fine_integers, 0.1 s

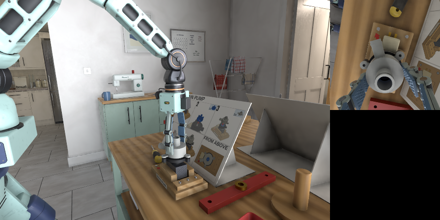R 552 -126 132, 0 0 -100, 85 53 0, 69. Base. Camera 287 -657 374, 39 90 -20, 91 -40 -4
55223,-12639,13210,-15146,-27475,-3,6907,0,0,0

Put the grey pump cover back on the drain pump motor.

55212,-12661,12728,-15155,-27484,2,5987,-6,8,0
